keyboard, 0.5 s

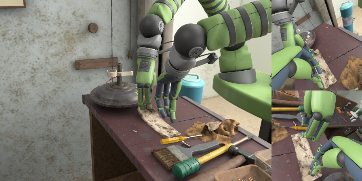R 46 386 842, 6 98 20, -32 21 -92, 0, tips 15 34 146, 23 46 143, 6 47 144. L 105 365 726, 4 100 -8, 42 -9 -90, 21, tips 14 -23 146, 23 -59 144, 6 -59 144. Camera 430, 1 37 93, 100 -2 0

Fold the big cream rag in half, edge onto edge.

R> z24 thumb 0 -11 1 index 0 11 1 middle 0 12 0
